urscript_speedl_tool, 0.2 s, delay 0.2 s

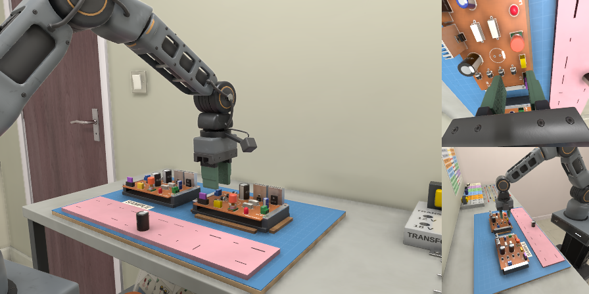R -12 209 764, 1 100 0, -59 1 -80, 34. Base. Camera 306, 0 17 99, 100 1 0

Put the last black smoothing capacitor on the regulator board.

speedl(in_tool([-0.107, 0.249, 0.031, 0.00, 0.00, 0.00]), a=5)
rq_move(162)
set_base([0.000, 0.000, 0.00])
